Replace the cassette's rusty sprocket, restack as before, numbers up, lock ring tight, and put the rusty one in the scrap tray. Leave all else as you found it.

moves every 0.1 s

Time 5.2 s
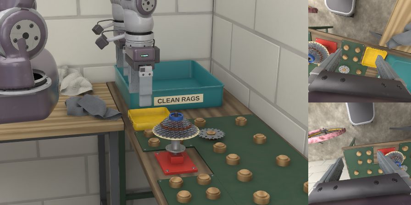C519 R492591534499600500473500596094e464474512 L477602636499600500474500597094e449485613

R499499499 L499499499
B503504500
B511513500
B521524501
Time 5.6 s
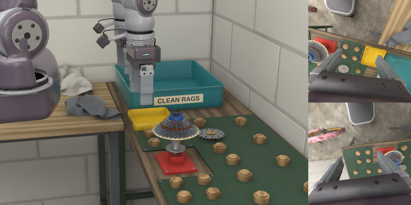C519 R493590537499600500473500596094e465474515 L478601639500600500474499597094e450485616

B529534501
B533540501
B534540501
B532537501
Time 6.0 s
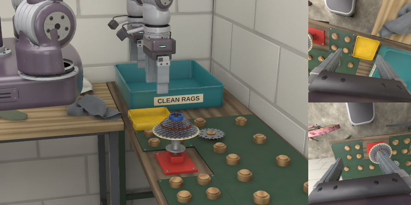C519 R503591560499600499473501596094e474474534 L488603662499600499474500596094e459485635

B525529500
B515518500
hold
hold
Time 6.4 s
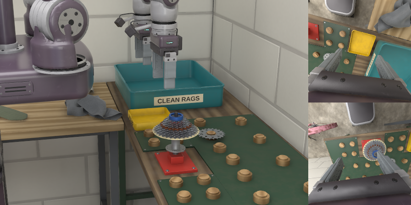C519 R507591567499600499473501596094e478473544 L491603669499600499474500596094e463485645

hold
hold
hold
hold
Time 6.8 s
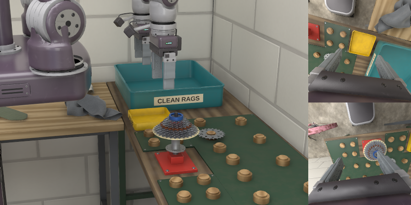C519 R506591567499600499473500596094e479474544 L491603668499600500474500596094e463485645

hold
hold
hold
hold
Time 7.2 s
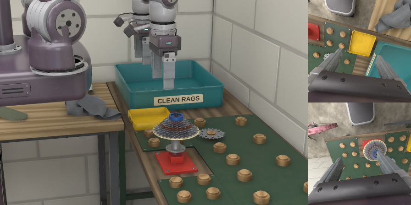C519 R506591566499600499473500596094e478474544 L491602668499600500474500596094e463485645

R502505506500515500500
R505510513500531500500
R507514516500540500500
R508516518501546499500
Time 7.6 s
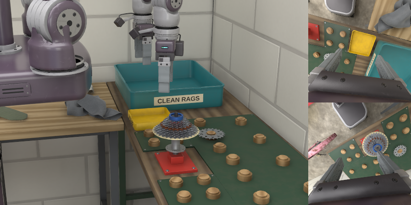C519 R509596572499600499521501598094e482478549 L491603668499600500474500596094e463485645

R507516519501549499500
R507516518501549499500
R507517518501549499500
R507517517501549500500
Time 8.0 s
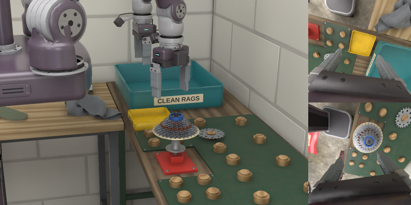C519 R513603581499600499582501557094e487485556 L491602668499600500474500596094e463485645

R507517516501549500500
R506518515501549499500
R505520513501549499500
R504520511501548499500
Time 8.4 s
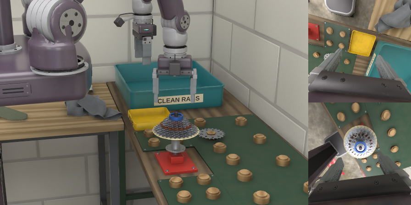C519 R515611587499600499600501495094e491493563 L491602668499600500474500596094e463485645

R503518507501541499500
R501514503501531499500
R500508501501518499500
hold
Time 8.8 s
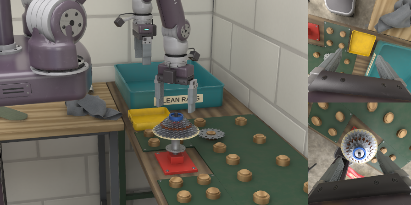C519 R516618589500600500585500448094e493499566 L491602668499600500474500596094e463485645

R499499498501500500500
hold
hold
hold
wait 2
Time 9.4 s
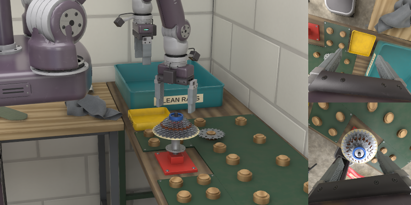C519 R516617589500600500586500448094e493499565 L491602668499600500474500596094e463485645

R499498498
hold
hold
hold
R500506501500500500460
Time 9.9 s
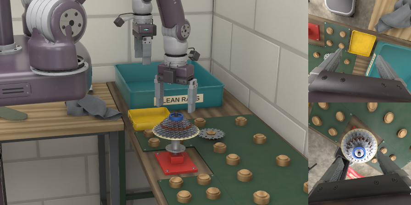C519 R516617589500600500586500448094e493498565 L491602668499600500474500596094e463485645

R501512502500500501460
R501512502500500501466
R500510500
R499510499
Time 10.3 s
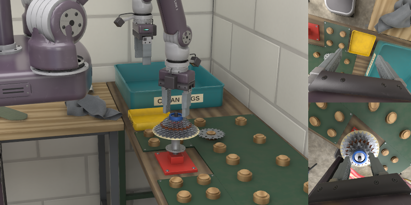C519 R517622590499600500586501448052e495503567 L491602668499600500474500596094e463485645

R499508499
R499504499
R499501499500497500476
R499499499500487500500
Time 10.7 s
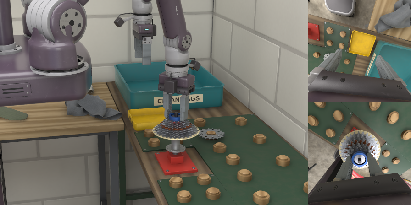C519 R517625590499600500586501450041e496505568 L491602668499600500474500596094e463485645

R499499499500476499500
R499499499500470499500
R499499499500470500500
R498499499500470500500
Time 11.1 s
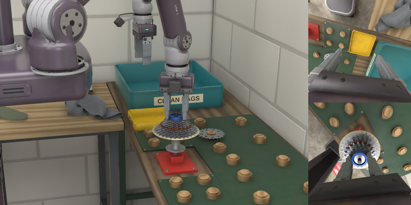C519 R517625590499600500599501487041e496505568 L491602668499600500474500596094e463485645

R498499499500470500500
R498499499500470500500
R498499499500468500500
R498499499500458500500
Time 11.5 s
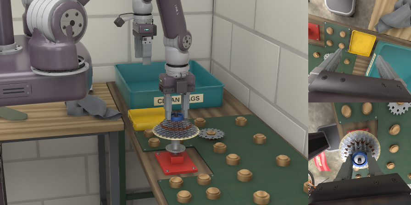C519 R517625590499600499594501534041e495505568 L491602668499600500474500596094e463485645

R498499499500448500500
R498499499500443500500
R498499499501442500500
R498499499501442500500
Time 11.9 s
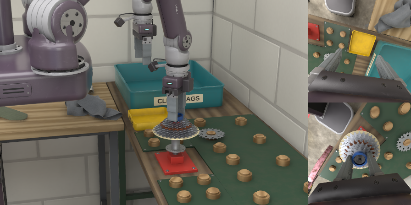C519 R517625590499600499538501593041e495505568 L491602668499600500474500596094e463485645

R498499499500442500500
R498499499500442500500
R497499499500442500500
R498499498500442500500
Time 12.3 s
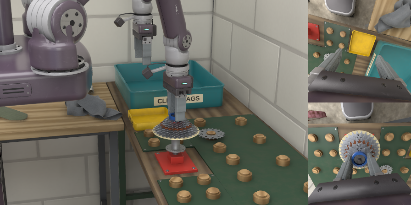C519 R517625590500600500452500588041e495505568 L491602668499600500474500596094e463485645

R498499498500442500500
R498499498500442500500
R498499498500442500500
R498499498500442500500
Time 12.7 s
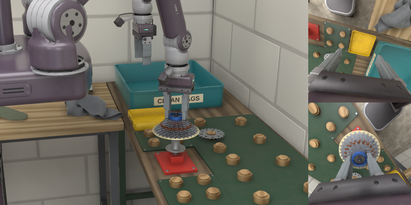C519 R517625591499600500402499518041e495505568 L491602668499600500474500596094e463485645

R498499498500442500500
R498499498500442500500
R498499498500442500500
R499499498500442500500
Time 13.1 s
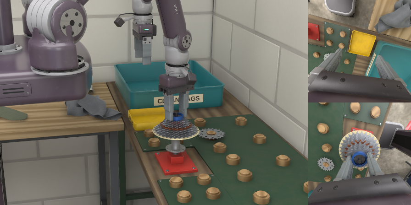C519 R517625590499600500424499435041e495505568 L491602668499600500474500596094e463485645

R499499498500442500500
R499499498500442499500
R499499498500442499500
R499499498500442500500
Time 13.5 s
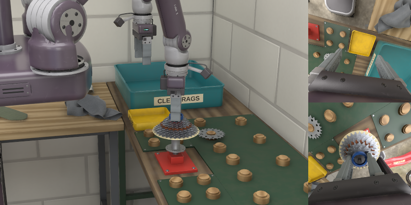C519 R517625590499600500491499400041e495505568 L491602668499600500474500596094e463485645

R499499499500451500511
R499499499500491500500
R499499499501535500500
R500499499501555500500
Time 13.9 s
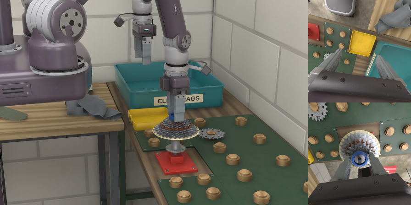C519 R516625590499600500518500402052e495505568 L491602668499600500474500596094e463485645

R500499498500559500500e503499503 Le500501500
R500499499500559500500
R499500499500559500500
R499499499500558500500
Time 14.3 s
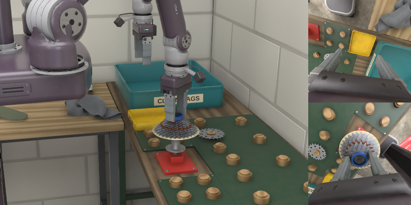C519 R517625590499600500434500425052e496505568 L491603668499600500474500596094e463485645

R499499499500558500500
R499499499500558501500
R500499499500558501500
R500499499500558500500
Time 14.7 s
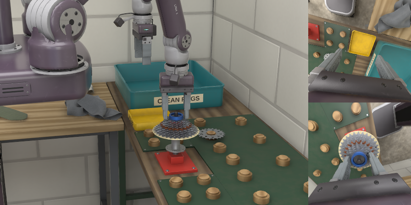C519 R516625590499600500400499493052e496505568 L491602668499600500474500596094e463485645

R499499499500558500500
R499499498500558500500
R499499498500558500500
R499500499500557500500
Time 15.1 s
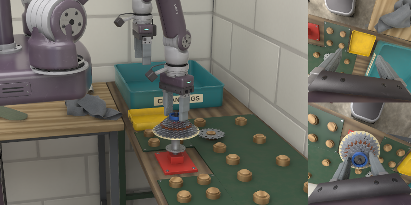C519 R517625590499600499440500580052e495505568 L491602668499600500474500596094e463485645

R499500499501558500500
R499499499501558500500
R499499499500558500500
R499499498500558501500
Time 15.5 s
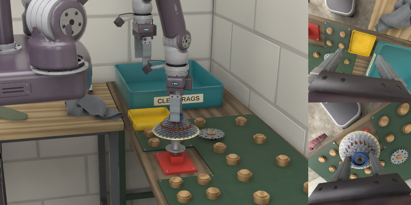C519 R517625590500600500525501597052e495505568 L491602668499600500474500596094e463485645

R499499498500558500500
R500499499500558500500
R499500499501558500500
R499500499501558500500
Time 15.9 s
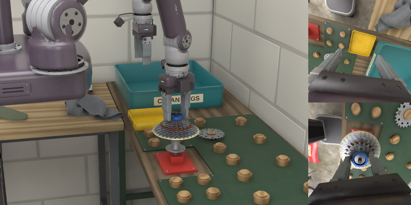C519 R517625590499600500591501542052e495505568 L491602668499600500474500596094e463485645

R499499499500558500500
R500499499500558500500
R500499499500554500500
R499499499500533500500
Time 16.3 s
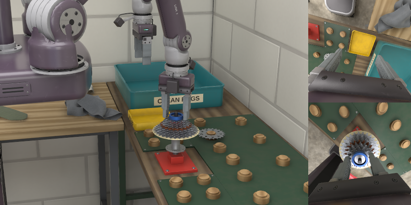C519 R517625590499600500590501457052e495505568 L491602668499600500474500596094e463485645

R499499499500511500500
hold
hold
R499499498500474500476
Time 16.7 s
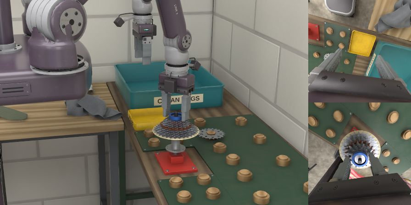C519 R517625590499600500586501448052e495505568 L491602668499600500474500596094e463485645

R499499498500450499500
R499499499500442500500
R499499499500442500500
R498499499500442500500
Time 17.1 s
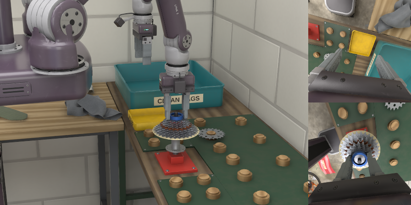C519 R517625590499600500596501527042e495505568 L491602668499600500474500596094e463485645

R498499499500442500500
R498499499500442500500
R498499499500442500500
R498499499500442500500
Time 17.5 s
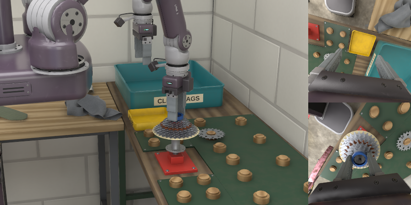C519 R517625590499600499539501592042e495505568 L491602668499600500474500596094e463485645

R498499499500442500500
R498499499500442500500
R498499498500442500500
R498499498500442500500
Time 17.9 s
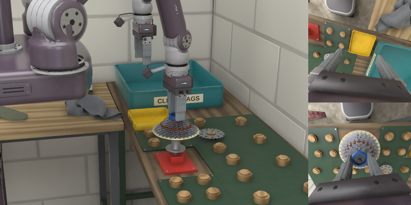C519 R517625590500600500453500588042e495505568 L491602668499600500474500596094e463485645

R498499498500442500500
R498499498500442500500
R498499498500441500500
R498499498500442500500
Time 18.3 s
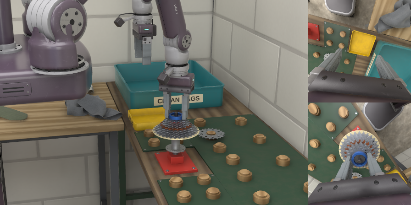C519 R517625591499600500402499519042e495505568 L491602668499600500474500596094e463485645

R498499498500442500500
R498499498500441500500e503499503 Le500501500
R499499498500442500500
R499499498500442499500
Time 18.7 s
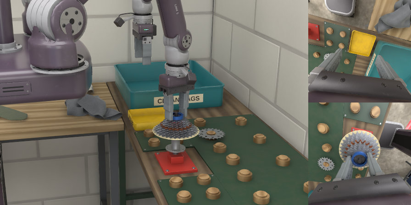C519 R517625591499600500424499435042e496505568 L491602668499600500474500596094e463485645

R499499498500442499500
R499499498500441499500
R499499498500442499500
R499499498500442500500
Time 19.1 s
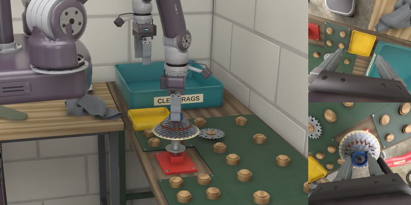C519 R517625590499600500503500400042e495505568 L491602668499600500474500596094e463485645

R499499499500450500510
R499499499500492500500
R499499499500535500500
R500499499500555500500
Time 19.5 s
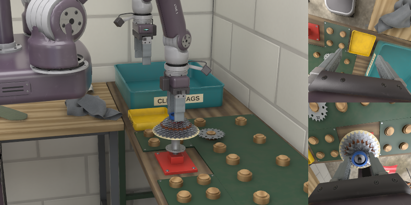C519 R516625590499600499518500402052e495505568 L491602668499600500474500596094e463485645

R500499499500559500500
R499499498500558500500
R499499498500558500500
R499499499500558500500
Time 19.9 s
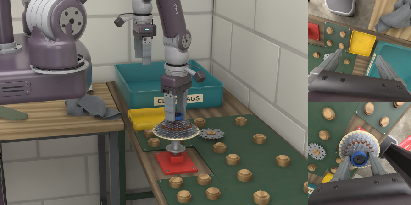C519 R517624590499600500434499424052e495505568 L491602668499600500474500596094e463485645

R500499499500558500500
R500499499500558500500
R499499499500558500500
R499499499500559500500
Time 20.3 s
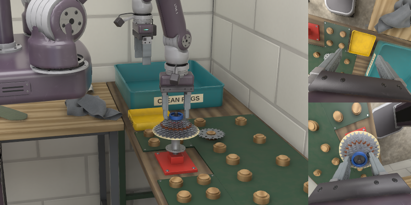C519 R517624590499600500400499504052e495505568 L491602668499600500474500596094e463485645

R499500499500558500500
R499500499500558500500
R499499499501557500500
R500499499501558500500
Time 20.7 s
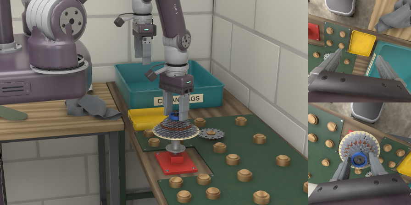C519 R517625590499600500440500580052e495505568 L491602668499600500474500596094e463485645

R500499498500559500500
R499499498500558500500
R499499499501557500500
R499499499501557500500
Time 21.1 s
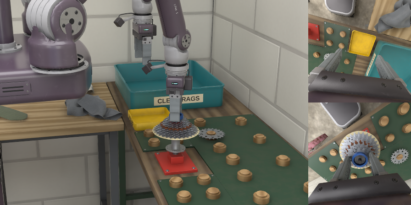C519 R517625590500600500525500597052e495505568 L491602668499600500474500596094e463485645

R499499499500558501500
R499499499500558501500
R500499499500558500500
R500499499500558499500
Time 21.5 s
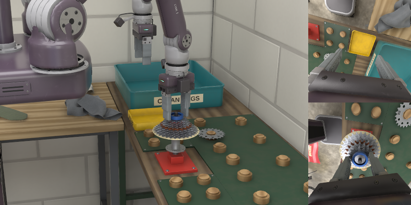C519 R517624590499600500591501541052e495505568 L491602668499600500474500596094e463485645

R499500499500557500500
R499500498500558500500
R499499498500555500500
R499499499501533500500
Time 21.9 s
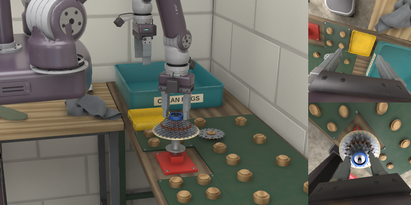C519 R517625590499600499594501466052e495505568 L491602668499600500474500596094e463485645

hold
R499499499500501499500
hold
hold
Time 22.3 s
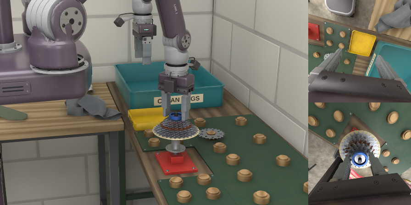C519 R516625590500600500586500449052e495505568 L491602668499600500474500596094e463485645

R500499499500475500476
R500499499500450500500
R500499499500443500500
R499499498500442500500
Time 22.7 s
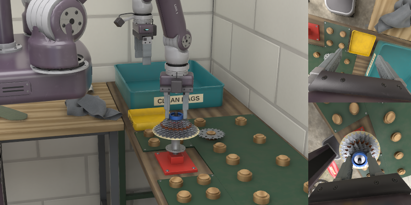C519 R517624590499600500600501505041e495505568 L491602668499600500474500596094e463485645

R499499498500442500500
R499499498500442500500
R499499498500441500500
R499499498500441499500
